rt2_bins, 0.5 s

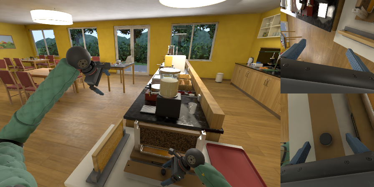R 604 233 816, -23 60 -76, 93 36 -1, 97. L 547 594 1293, 68 21 -70, -66 -24 -71, 110. Camera 135 61 1488, 76 54 -37, 58 -81 0

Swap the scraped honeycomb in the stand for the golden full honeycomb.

0 132 117 199 128 128 128 31 124 129 87 93 125 173 0
